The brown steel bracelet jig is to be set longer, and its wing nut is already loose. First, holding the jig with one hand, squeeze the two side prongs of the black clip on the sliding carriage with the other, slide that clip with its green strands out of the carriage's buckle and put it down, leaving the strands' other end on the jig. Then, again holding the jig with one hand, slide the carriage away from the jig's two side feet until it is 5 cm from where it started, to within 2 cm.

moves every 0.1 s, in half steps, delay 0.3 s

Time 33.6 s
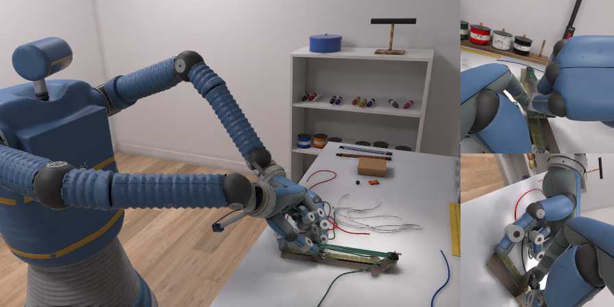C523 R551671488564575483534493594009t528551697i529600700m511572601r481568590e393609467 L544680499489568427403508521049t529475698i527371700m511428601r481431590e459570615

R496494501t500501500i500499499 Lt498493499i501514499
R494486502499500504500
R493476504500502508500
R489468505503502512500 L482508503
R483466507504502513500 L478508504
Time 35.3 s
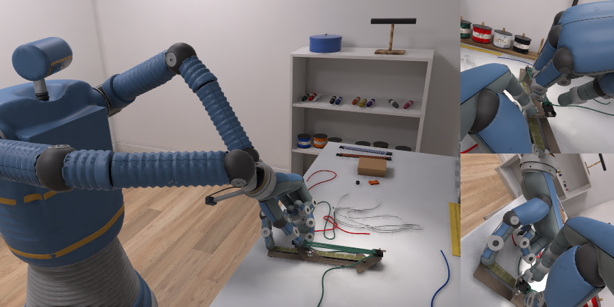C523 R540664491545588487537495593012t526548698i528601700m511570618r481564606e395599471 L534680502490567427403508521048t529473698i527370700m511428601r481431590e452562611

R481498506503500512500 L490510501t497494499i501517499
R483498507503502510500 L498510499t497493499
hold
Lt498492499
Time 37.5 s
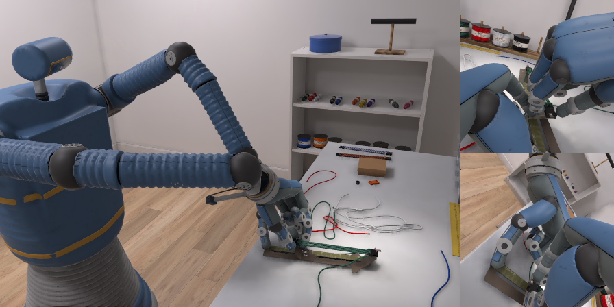C523 R537670493536593490535497594011t526548698i528601700m511570620r481564606e400602479 L533680502489568427403507522051t529478698i527373700m511428601r481431590e453562611

R492498502i501493499
Ri501493499 Li500509500
Rt501507498
Rt502517496i502486496m500500496r500501496
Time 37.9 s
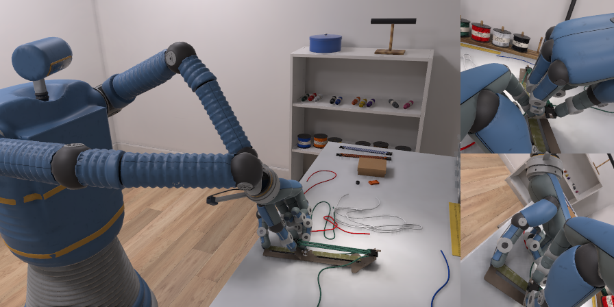C523 R537670493536593490534497594008t526549699i529597701m511570620r481564606e401602480 L533680502489568427403507522051t529478698i527373700m511428601r481431590e453562612

Rt503525493i504478492m500499495r500500495
Rt503527491i504475490m500499495r500500495
Rt503526492i504475491m500500495r500500495 Lt497492499i500508499
Rm500500495r500501495
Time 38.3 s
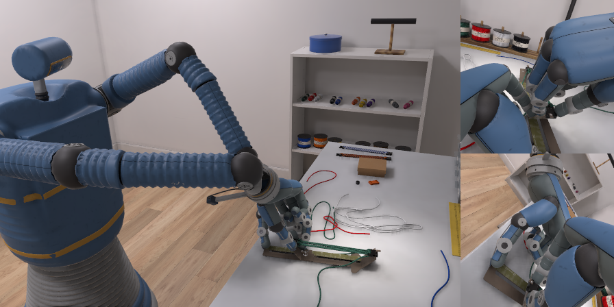C523 R537670493536593490534497594005t526551698i529594700m511570619r481565605e401602480 L533680502489568427403507522051t529478698i527373700m511428601r481431590e453562611

R492500502m500500495r500501496
R492502502m500500495r500501496 Lt497491500i500509500
Rm500500495r500501496 Lt498490499i501510499
Rm500500495r500501496 Lt498489499i501511499
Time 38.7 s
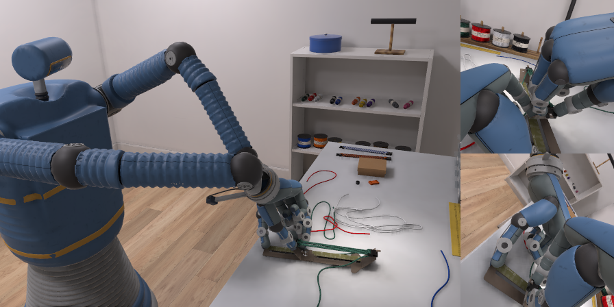C523 R537670493536593490534497594002t525553698i529593700m511569611r481565597e400602479 L533680502489568427403507522051t529478698i527373700m511428601r481431590e453562612

R494504502t504526492m500501496r500501497
R494504502502500499500m500501497r500502497 Lt497490499i500510499
R494506502504500499500m500502497
R494508500508500498500
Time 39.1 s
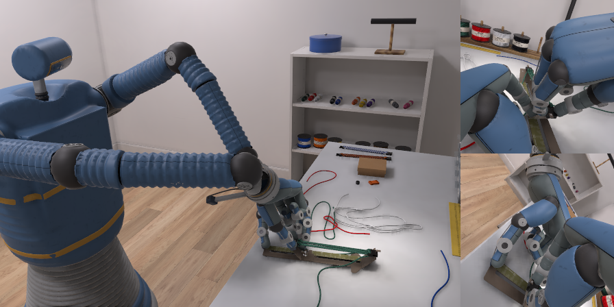C523 R537670493536593490535497594003t525553698i529593700m511570605r481567593e400602479 L533680502489568427403507522051t530478698i527373700m511428601r481431590e453562612

R494510500510500497500
R494512500510500497500
R494516502508500498500
hold
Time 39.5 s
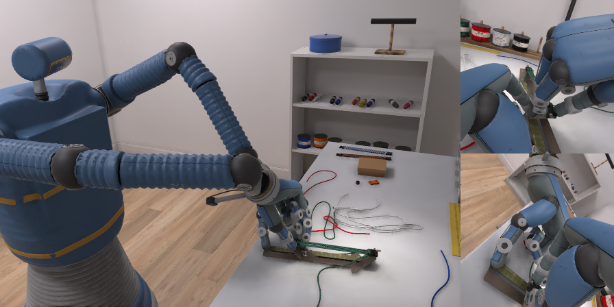C523 R537670493537593492535495594004t525553698i529593700m511572601r481569590e400603479 L533680502489568427403507522051t530478698i527373700m511428601r481431590e453562612

Lt498488499i501513499m500500501
R493514504502498499500 Lt498481498i501521498m500500502r500500501
R491516505 Lt498478497i502524497m500500501
R489516505
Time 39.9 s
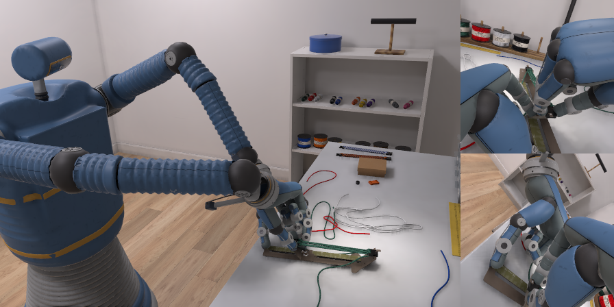C523 R537670493538593495535490593003t524553698i529593700m511572601r481569590e400605478 L533680502489568427403507522051t530478698i527373699m511428601r481431590e453563612

Li502521497m500500499r500500499
R491514505500500500500 Lt498480498i501519498
Lt498481498i501518498
Lt498482498i501517498
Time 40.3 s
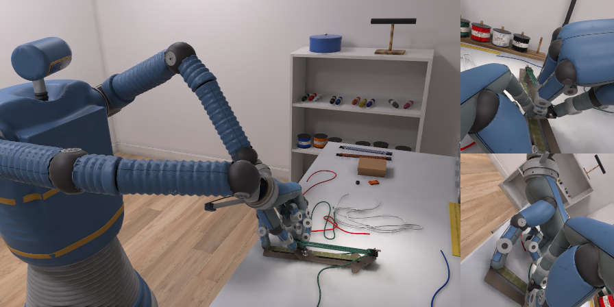C523 R536670493538592496534490593004t524553698i529593700m511572601r481569590e399605477 L533680502489568427403507522050t530477698i527374699m511428602r481431591e453563612

Lt498483498i501516499
R493514506 Lt498485498i501515499
Li501514499
Lt498486499
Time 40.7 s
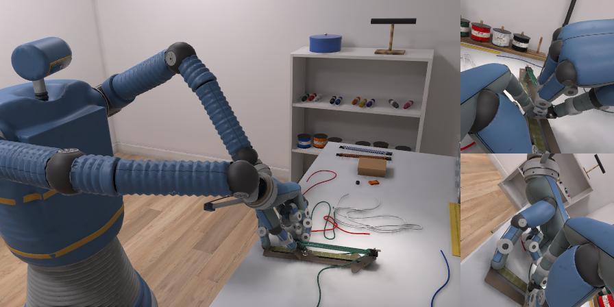C523 R536670493538592496535490593003t523553698i529593700m511572601r481569590e399604476 L533680502489568427403507522050t530477698i527374699m511428601r481431590e453563612

Li501513499
Lt498490499i500510499
R493510504 Lt499496500i500503500
R493504504t504520494i503481493 Lt500499500i500501500
R493500504493500504500t501507498i501493498 Li500501500
R493498506487502506500t500499500i500501500 Lt496497500i499501500m499502518r500504516
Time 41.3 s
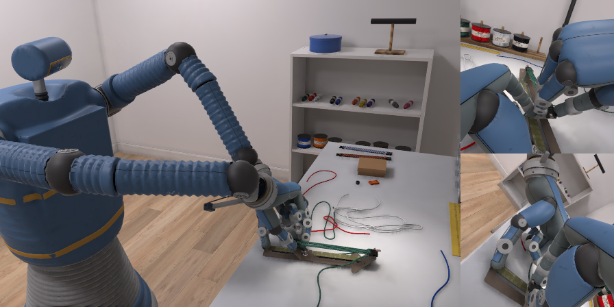C523 R536670493538592496535490593003t523553698i529593700m511572601r481569590e399604476 L533680502489568427403507522050t530477698i527374700m511428601r481431590e453562612

R493496506487502504500t501498500i500502500 Lt496494499i499505500m499502517r500504515
R493494506490502503500t501497500i500503500 Lt496489499i500509500m500500508r500501507
R492496502t501496500i500503500 L494508502t497485498i501515499m500500495r500500495
Rt502496500i499505500m500498508r500497507 Lm500500495r500500495
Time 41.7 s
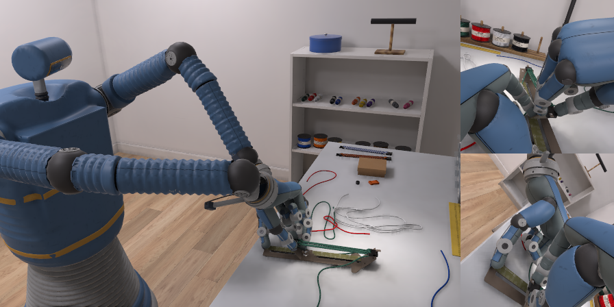C523 R536670493537593494535492593005t523552698i529595700m511572601r481569590e399603477 L533680502489568427403507522051t531478698i528372700m511430606r482433594e453562612

Rt502499500i499505499m500499506r500498508 Li500513499m500500495r500499495
Rt502501500i499505499m500499512r500498509 Lt497487499i500511499m500500495r500499496
Rm500500507r500499509 Li500510499m500500495r500499496
Rt501501500m500501506r500499507 Lt497488499m500500495r500499496
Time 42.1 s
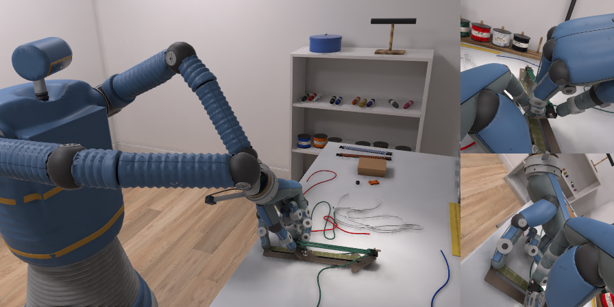C523 R536670493536593490536497593011t524548698i529599700m511571603r481567592e399601477 L533680502489568427403507522049t530477698i527373700m511430612r482435599e453562612

Rm500500504r500499505 Lt497489499i500508499m500500495r500499496
Rt501504499i500498499m500500505r500500501 Lt497490499m500499496r500498497
Rt501509498i501493499m500500498r500500496 Lt497491499i500507500m500498497r500498498
Rt501507499i501495499m500500495 L494508502
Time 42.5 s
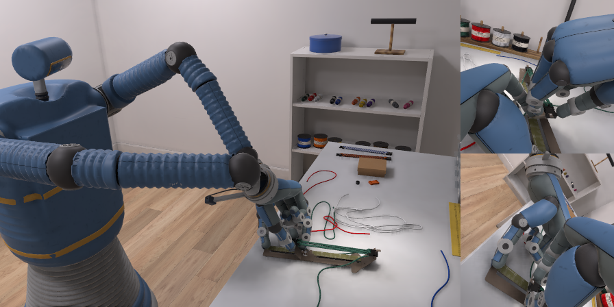C523 R536670493536593490536496593013t526549698i528604699m511571614r481565605e399601477 L533680502489568427403507522050t530477698i527373700m511430605r481433593e453562612

Rt501504500r500500495 Li500508500
Rt501504500i500498500m500500495r500500495 Lt497490499i500509499
Rt501505499i500497500m500500495r500501495
Rt501507498i500496499
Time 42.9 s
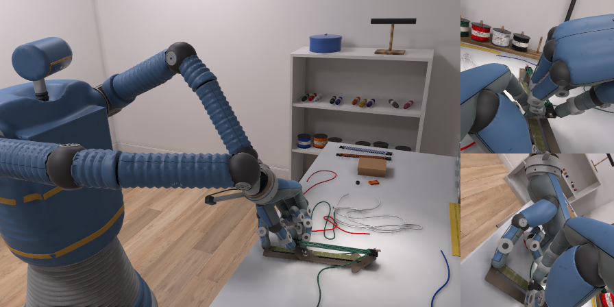C523 R536670492536593490536497593005t526553697i529599698m511570613r481565602e399601477 L533680502489568427403507522051t530477698i527372700m511428601r481431590e453562612

Rt501509498i501494499r500502498
R494500502t501509498i501494499
Rt502510498i501493499e513522523
Rt502511497i501492498r500500501
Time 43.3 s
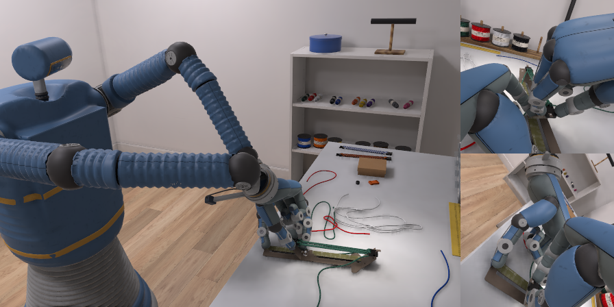C523 R536670492536593489536497593004t526554697i529598698m511570608r481566596e399601477 L533680502488568427403507522051t529477698i527372699m511428601r481431590e453562612

R493502504t502512497i501490498
Rt502513496i502489497
R493504504t502514496r500500499
Rt503515496i502488496
